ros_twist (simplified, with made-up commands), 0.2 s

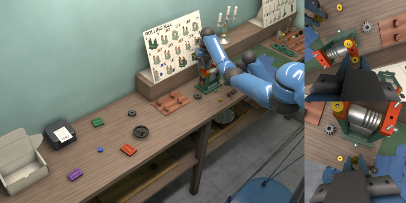R 547 -80 99, 39 11 -91, 48 -87 10, 21. L 688 -13 153, 0 1 -100, 51 86 0, 31. Base. Camera -271 1177 1224, 57 -48 -67, -64 -77 1

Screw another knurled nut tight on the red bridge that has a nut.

right_twist: {linear: {x: 0.000, y: 0.000, z: 0.000}, angular: {x: 0.00, y: 0.00, z: 0.00}}
right_gripper: {position: 0.000}
left_twist: {linear: {x: 0.000, y: 0.000, z: 0.000}, angular: {x: 0.00, y: 0.00, z: 0.00}}
left_gripper: {position: 0.000}
cmd_vel: {linear: {x: 0.000, y: 0.000}, angular: {z: 0.00}}
